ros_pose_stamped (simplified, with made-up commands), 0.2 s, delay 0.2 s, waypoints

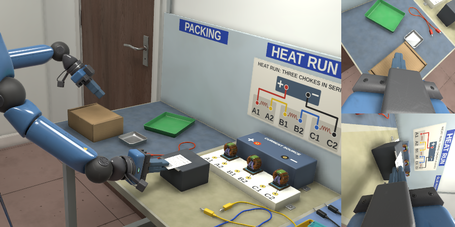R 561 -457 78, 97 8 -21, 21 2 98, 4. L 562 34 148, 54 -46 -71, -64 -76 0, 0. Base. Camera -52 -1445 719, 50 78 -37, 85 -52 5
right_pose: {position: {x: 0.5611, y: -0.4571, z: 0.0783}, orientation: {x: 0.527, y: 0.573, z: 0.460, w: 0.427}}
right_gripper: {position: 0.0042}
left_pose: {position: {x: 0.5623, y: 0.0338, z: 0.1479}, orientation: {x: 0.867, y: -0.317, z: 0.361, w: 0.131}}
left_gripper: {position: 0.0000}
base: {forward: 0.0000, left: 0.0000, turn_left: 0.000}

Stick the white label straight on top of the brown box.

right_pose: {position: {x: 0.5612, y: -0.4574, z: 0.0780}, orientation: {x: 0.527, y: 0.576, z: 0.459, w: 0.424}}
right_gripper: {position: 0.0012}
left_pose: {position: {x: 0.5624, y: 0.0345, z: 0.1480}, orientation: {x: 0.866, y: -0.320, z: 0.360, w: 0.132}}
left_gripper: {position: 0.0041}
base: {forward: 0.0002, left: -0.0005, turn_left: 0.000}
